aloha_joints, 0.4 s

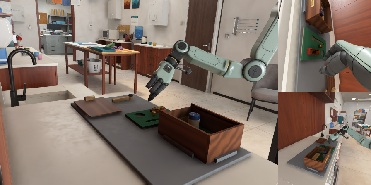R joints 16 13 95 37 -77 -96, 671 -46 80, 51 -17 -84, 33 94 2, 16, tips 20 32 149, 20 81 150, 8 53 90, -13 48 80. Torso joints 824. Base. Camera 886 868 371, -16 -95 -28, -99 16 4
[0.283, 0.233, 1.664, 0.648, -1.343, -1.671, 0.14, 0.020, 0.032, 0.149, 0.020, 0.081, 0.150, 0.008, 0.053, 0.090, -0.013, 0.048, 0.080, 0.824, 0.000, 0.000, 0.000]

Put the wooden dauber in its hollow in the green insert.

[0.256, 0.280, 1.641, 0.497, -1.327, -1.337, 0.14, 0.020, 0.032, 0.149, 0.020, 0.081, 0.150, 0.008, 0.052, 0.089, -0.013, 0.049, 0.080, 0.823, 0.000, 0.000, 0.000]
